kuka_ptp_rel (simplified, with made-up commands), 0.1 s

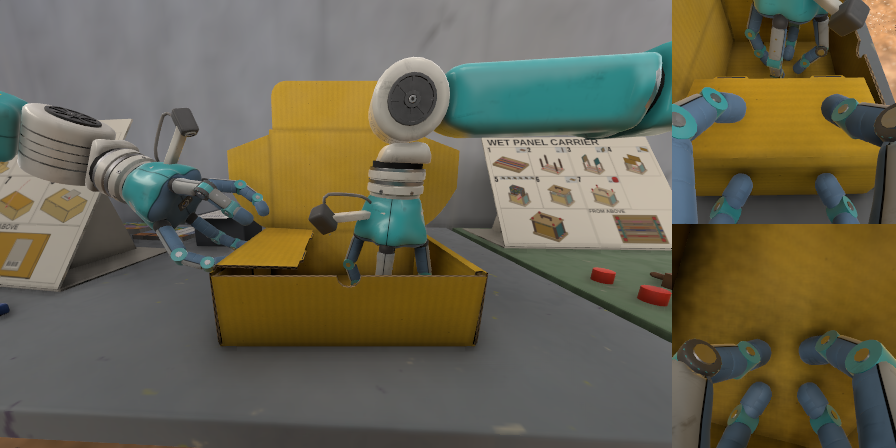R joints 86 36 -73 105 82 -87 103, 433 -61 17, 8 3 -100, 95 -30 7, 28, tips 0 -20 123, 22 0 123, 0 22 123, -21 0 123. L joints 88 73 -93 112 -17 32 -130, 436 113 95, -1 -88 -47, -71 -32 62, 64, tips 0 38 123, 39 0 123, 0 -39 123, -39 0 123. Torso joints 319. Base. Head 0 12. Camera 171 0 162, 98 0 -21, 0 -100 0

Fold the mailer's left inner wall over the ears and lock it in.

R: PTP_REL {A1 -0.16, A2 0.05, A3 -0.07, A4 0.05, A5 -0.12, A6 0.12, A7 -0.03}
R: GRIP(34.1)
L: PTP_REL {A1 7.27, A2 -2.80, A3 -5.31, A4 -0.27, A5 -6.54, A6 1.02, A7 9.24}
L: GRIP(64.1)
SET_torso({t1 1.0})
